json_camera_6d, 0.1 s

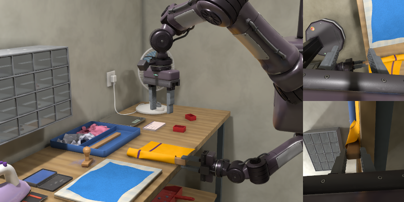R 131 241 1385, -90 -10 43, 1 97 24, 27. L 31 20 1096, 2 97 24, -73 -15 67, 59. Base. Camera 1405, -1 -97 -24
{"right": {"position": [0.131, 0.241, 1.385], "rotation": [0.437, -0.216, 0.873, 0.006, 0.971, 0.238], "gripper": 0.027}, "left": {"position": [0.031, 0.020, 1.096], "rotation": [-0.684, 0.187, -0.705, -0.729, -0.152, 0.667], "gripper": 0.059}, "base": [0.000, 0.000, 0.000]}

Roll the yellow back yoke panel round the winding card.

{"right": {"position": [0.129, 0.243, 1.382], "rotation": [0.436, -0.216, 0.874, 0.007, 0.972, 0.237], "gripper": 0.021}, "left": {"position": [0.031, 0.020, 1.096], "rotation": [-0.684, 0.186, -0.705, -0.729, -0.153, 0.667], "gripper": 0.059}, "base": [0.000, 0.000, 0.000]}
